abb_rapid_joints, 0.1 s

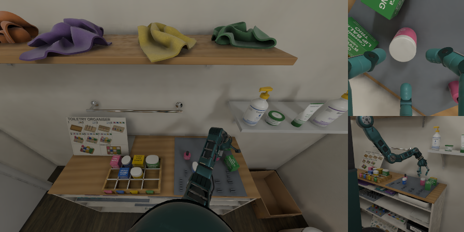R joints 19 30 78 -30 -75 -131, 566 -227 129, 10 -3 -99, -38 92 -7, 63, tips 0 -40 153, 34 20 152, -34 20 152. Torso joints 726. Base. Head 8 44. Camera 112 11 845, 71 10 -69, 14 -99 0
MoveAbsJ [19.4,30.3,78.2,-29.7,-75.3,-131.0], vmax, fine, tool0;
g_MoveTo 62.9;
Set_thumb [0.0,-40.1,152.5];
Set_index [34.3,19.8,152.3];
Set_middle [-34.2,19.8,152.2];
Set_torso [725.7];
Set_base [0.0,0.0,0.0];
Set_head [8.0,43.9];

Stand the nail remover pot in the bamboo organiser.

MoveAbsJ [20.2,31.2,73.1,-30.6,-70.7,-128.4], vmax, fine, tool0;
g_MoveTo 63.1;
Set_thumb [0.0,-39.9,153.1];
Set_index [34.8,19.7,152.3];
Set_middle [-34.7,19.6,152.2];
